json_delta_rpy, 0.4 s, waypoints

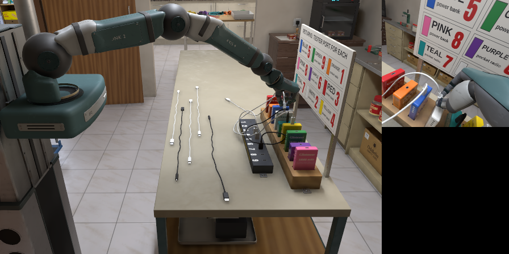R 774 368 157, 5 34 -94, 100 5 7, 2, tips 17 34 125, 16 57 126, 7 45 64. Base. Camera 441 -782 639, -3 89 -45, 100 2 -1

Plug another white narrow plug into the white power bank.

{"arm": {"position": {"x": -0.7, "y": 1.4, "z": -2.2}, "rotation": {"roll": 0.0, "pitch": 0.0, "yaw": -0.1}, "grip": 0.00, "thumb": {"thumb_x": 1.0, "thumb_y": 9.8, "thumb_z": -2.9}, "index": {"index_x": 1.0, "index_y": -8.1, "index_z": -2.7}, "middle": {"middle_x": -0.2, "middle_y": -0.1, "middle_z": -0.4}}}
